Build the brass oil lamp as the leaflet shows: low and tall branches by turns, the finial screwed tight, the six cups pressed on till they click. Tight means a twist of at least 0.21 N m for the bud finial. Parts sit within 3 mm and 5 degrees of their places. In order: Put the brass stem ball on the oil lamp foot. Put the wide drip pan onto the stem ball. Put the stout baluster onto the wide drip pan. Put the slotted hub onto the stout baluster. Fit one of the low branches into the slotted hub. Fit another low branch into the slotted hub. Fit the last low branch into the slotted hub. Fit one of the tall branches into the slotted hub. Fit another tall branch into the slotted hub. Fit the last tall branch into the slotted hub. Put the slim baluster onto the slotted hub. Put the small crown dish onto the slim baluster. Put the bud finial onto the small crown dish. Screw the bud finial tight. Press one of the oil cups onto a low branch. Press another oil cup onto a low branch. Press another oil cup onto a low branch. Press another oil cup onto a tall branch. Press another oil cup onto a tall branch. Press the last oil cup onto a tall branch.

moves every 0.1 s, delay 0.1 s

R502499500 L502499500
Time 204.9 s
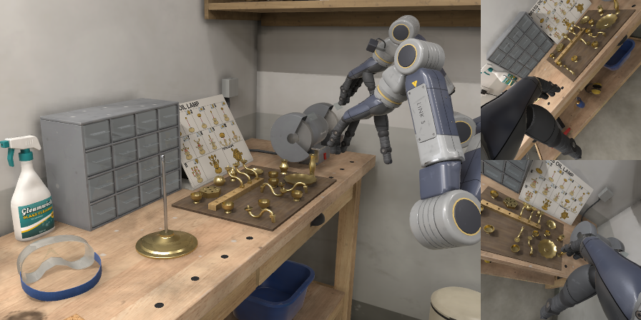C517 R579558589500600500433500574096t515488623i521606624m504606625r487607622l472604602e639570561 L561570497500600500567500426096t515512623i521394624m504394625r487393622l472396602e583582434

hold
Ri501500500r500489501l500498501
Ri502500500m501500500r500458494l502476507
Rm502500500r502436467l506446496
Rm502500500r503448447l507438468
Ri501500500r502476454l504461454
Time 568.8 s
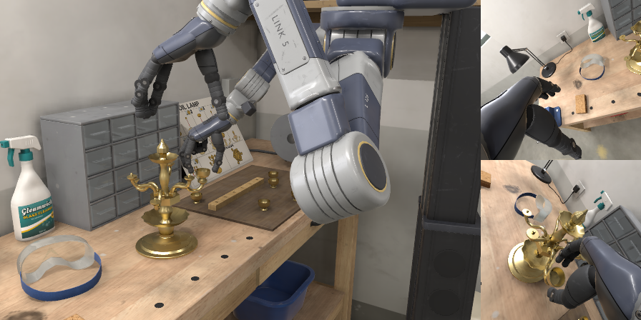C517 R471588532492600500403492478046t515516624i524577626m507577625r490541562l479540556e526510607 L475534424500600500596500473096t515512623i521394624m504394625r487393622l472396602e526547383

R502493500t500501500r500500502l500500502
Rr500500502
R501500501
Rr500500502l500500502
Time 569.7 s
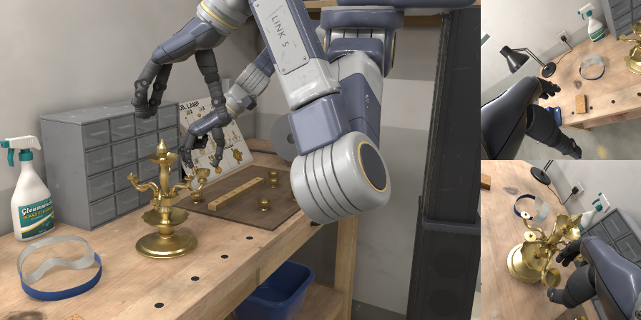C517 R470585534492600500403492478049t515515624i524579626m507579625r490540566l479539560e527507608 L475535424500600500596500473096t515512623i521394624m504394625r487393622l472396602e526547383

R488493531
R484494541500500498500e517474506
R481495549500500497500e515468502
R479494554500500497500e515479503
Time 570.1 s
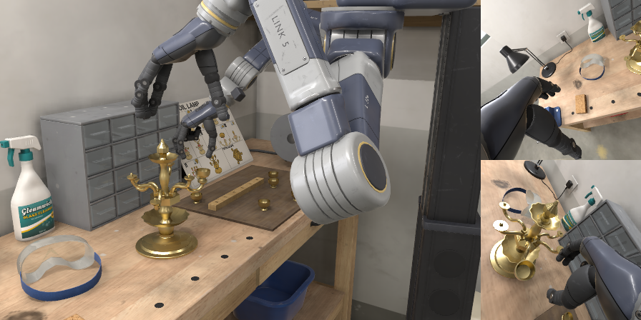C517 R463583550496600500403496478051t515514624i524580626m507580625r490540566l479539560e534496611 L475535424500600500596500473096t515512623i521394624m504394625r487393622l472396602e526547383

R479496555500501497500e517498509
R484506553e516516512
R491521550500500499500
R499534544500499499500
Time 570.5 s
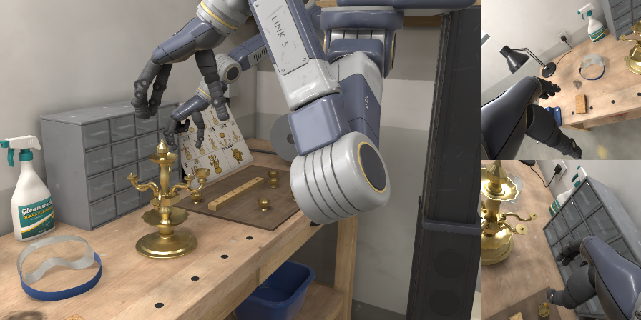C517 R455586574499600500402499479051t515514624i524580626m507580625r490540566l479539560e541500615 L475535424500600500596500473096t515512623i521394624m504394625r487393622l472396602e526547383

R506544534
R510549526e506534505
R511548522e505531502
R510541517
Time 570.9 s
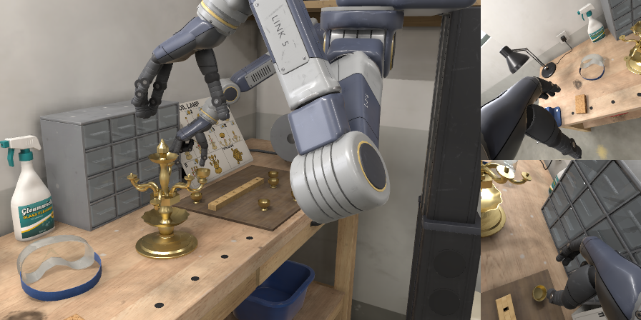C517 R457607587500600500402500478051t515514624i524580626m507580625r490540566l479539560e545515618 L475534424500600500596500473096t515512623i521394624m504394625r487393622l472396602e526547383

R507531511
R505521507
R503513503
R502506501
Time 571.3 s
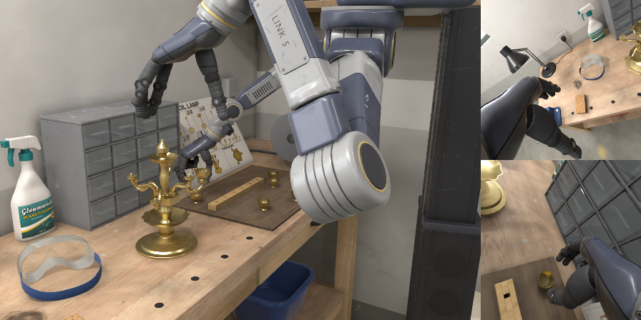C517 R459618590500600500402500478051t515514624i524580626m507580625r490540566l479539560e547524618 L475534424500600500596500473096t515512623i521394624m504394625r487393622l472396602e526547383

R501502500
hold
hold
hold
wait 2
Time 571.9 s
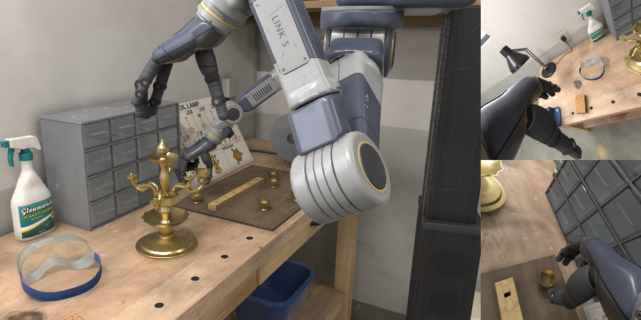C517 R459618590500600500402500478051t515514624i524580626m507580625r490540566l479539560e547524618 L475535424500600500596500473096t515512623i521394624m504394625r487393622l472396602e526547383

R501499499
hold
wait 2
R501506499t500506500i500495500m500495500
R501513499500501500500e494507497
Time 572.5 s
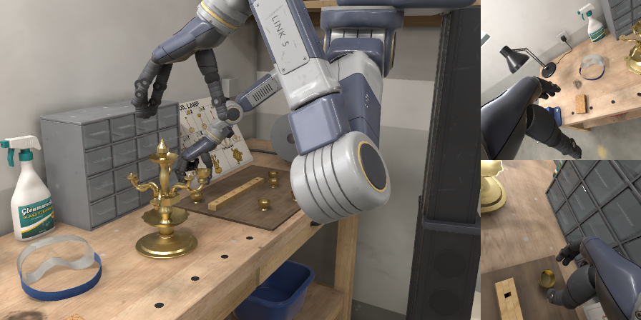C517 R459618590500600500402500478051t515514624i524580626m507580625r490540566l479539560e546525618 L475534424500600500596500473096t515512623i521394624m504394625r487393622l472396602e526547383

R501517499i500495500m500495500e493509496
R501517500t500504500i500494500m500495500
R501515500t500503500i500494500m500495500
R501511500t500503500i500494500m500495500
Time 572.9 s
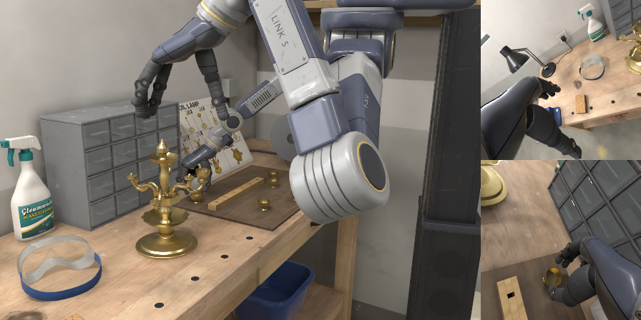C517 R459626590500600500402500479038t515520624i524572626m507573625r490540566l479539560e545530616 L475535424500600500596500473096t515512623i521394624m504394625r487393622l472396602e526547383

R502505500t500503500i500494500m500495500
R501501500t500504500i500494500m500495500
Rt500501500i500499499m500495500
Rt500499500m500495500
